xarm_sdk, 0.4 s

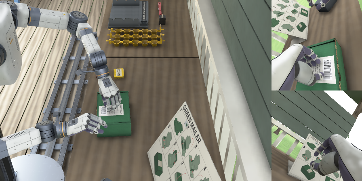R 480 -315 161, 85 -3 -53, 53 -2 85, 7, tips 15 31 124, 16 62 125, 6 43 74, -10 40 66, -21 39 59. L 505 -97 96, 0 0 -100, -39 92 0, 25, tips 15 -27 125, 21 -67 125, 4 -67 126, -13 -68 121, -28 -70 109. Base. Camera 513 -1394 1135, 8 80 -59, 99 -11 -1
right.set_servo_cartesian([479.7, -314.7, 160.5, 121.9, 0.1, 87.8])
right.set_gripper_position(59)
right.move_thumb(15.3, 31.3, 124.2)
right.move_index(15.6, 62.4, 125.5)
right.move_middle(6.4, 43.4, 73.8)
right.move_ring(-9.7, 40.2, 65.7)
right.move_little(-21.5, 39.4, 59.0)
left.set_servo_cartesian([505.4, -96.9, 96.3, -180.0, 0.2, -157.3])
left.set_gripper_position(223)
left.move_thumb(15.2, -26.8, 124.9)
left.move_index(21.1, -66.7, 125.4)
left.move_middle(4.1, -67.5, 125.7)
left.move_ring(-12.5, -67.5, 121.2)
left.move_little(-27.5, -69.7, 109.0)
base.move(0.0, 0.0, 0.0)

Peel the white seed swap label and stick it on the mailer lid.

right.set_servo_cartesian([479.7, -314.6, 160.3, 121.9, 0.1, 87.8])
right.set_gripper_position(55)
right.move_thumb(15.5, 31.8, 124.3)
right.move_index(14.8, 62.9, 125.5)
right.move_middle(6.3, 43.5, 74.0)
right.move_ring(-9.8, 40.1, 65.4)
right.move_little(-21.3, 39.4, 58.4)
left.set_servo_cartesian([495.0, -95.8, 78.4, -180.1, 0.1, -157.2])
left.set_gripper_position(222)
left.move_thumb(15.5, -26.7, 124.2)
left.move_index(21.1, -66.9, 125.4)
left.move_middle(4.2, -66.8, 125.4)
left.move_little(-27.6, -68.9, 109.0)
